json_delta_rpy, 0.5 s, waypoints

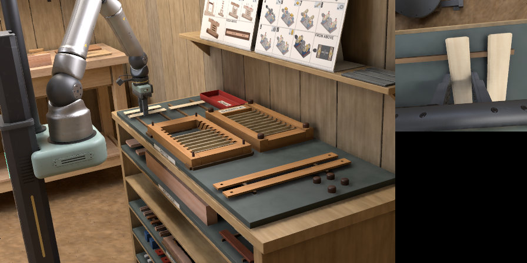R 391 284 37, 0 0 -100, -1 100 0, 33. Base. Camera -214 -1687 640, 37 87 -33, 91 -42 -8

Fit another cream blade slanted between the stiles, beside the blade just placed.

{"arm": {"position": {"x": 0.3, "y": -4.6, "z": 28.1}, "grip": 0.00}, "base": {"forward": 0.0, "left": -0.4, "turn_left": 0.0}}
